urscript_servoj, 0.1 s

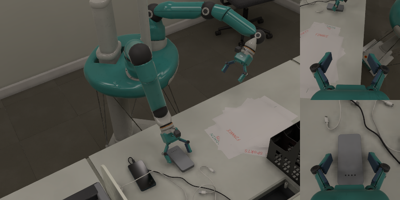R joints 59 36 126 -3 -38 165, 348 -575 17, 46 -45 -76, -70 -71 -1, 96. L joints -18 77 42 28 85 67, 524 -135 158, -47 -60 -65, -79 62 1, 96. Torso joints 541. Camera 581 -1623 1276, -24 72 -65, 97 25 -8
servoj([1.0227, 0.6357, 2.2041, -0.0583, -0.6707, 2.8712]) # right
rq_move(0) # right
servoj([-0.3071, 1.3430, 0.7325, 0.4853, 1.4798, 1.1637]) # left
rq_move(0) # left
set_torso([0.541])

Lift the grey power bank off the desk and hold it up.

servoj([1.0237, 0.6359, 2.2044, -0.0589, -0.6708, 2.8713]) # right
servoj([-0.3071, 1.3438, 0.7313, 0.4852, 1.4807, 1.1640]) # left
